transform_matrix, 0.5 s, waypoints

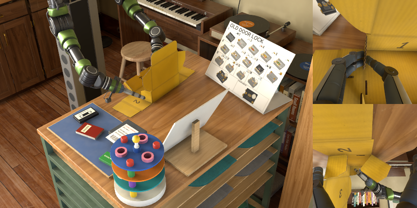R 510 -147 39, -4 74 -67, -99 -10 -6, 126, tips 0 -101 129, 12 103 128, -12 102 129. L 556 105 36, 76 2 -65, 2 -100 0, 0, tips 0 7 145, 12 -8 147, -12 -8 146. Base. Camera 1784 -1126 1160, -59 54 -60, 69 72 -4
right matrix: 0.110 -0.993 -0.040 0.510 -0.664 -0.104 0.741 -0.147 -0.740 -0.055 -0.671 0.039; gripper: 0.126; thumb: 0.000 -0.101 0.129; index: 0.012 0.103 0.128; middle: -0.012 0.102 0.129
left matrix: 0.647 0.021 0.762 0.556 0.013 -1.000 0.016 0.105 0.762 0.000 -0.647 0.036; gripper: 0.000; thumb: 0.000 0.007 0.145; index: 0.012 -0.008 0.147; middle: -0.012 -0.008 0.146
base: 0.000 0.000 0.000

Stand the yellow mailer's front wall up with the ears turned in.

right matrix: 0.128 -0.990 -0.063 0.535 -0.673 -0.133 0.728 -0.109 -0.729 -0.051 -0.683 0.023; thumb: 0.000 -0.104 0.126; index: 0.012 0.102 0.129
left matrix: 0.655 0.020 0.755 0.557 0.013 -1.000 0.015 0.105 0.756 0.000 -0.655 0.030; thumb: 0.000 -0.004 0.140; index: 0.012 0.003 0.143; middle: -0.012 0.001 0.143
